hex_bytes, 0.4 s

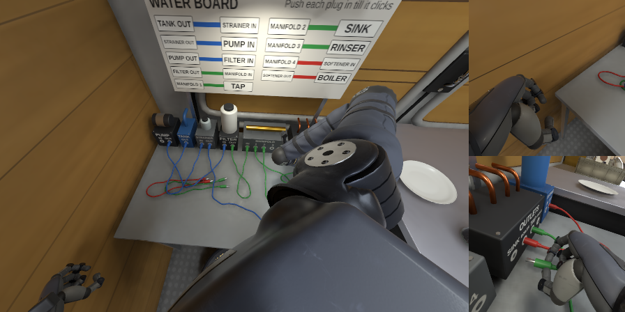R 324 665 452, 17 89 42, 98 -15 -8, 2, tips 17 34 106, 20 58 108, 6 45 63, -10 43 56, -22 42 51. L -394 552 -6, 21 87 45, 90 0 -43, 14, tips 17 -27 106, 17 -67 108, 7 -43 75, -10 -40 66, -22 -39 59. Base. Head -43 54. Camera 704, 0 81 58, 100 0 0

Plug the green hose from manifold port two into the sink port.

8307FD8477FE7F87F8FFF7FC7B58277F784E82F800800800800800800800800800800800800800800800DB4800800800800800800800800800800800800800800800800800800800800
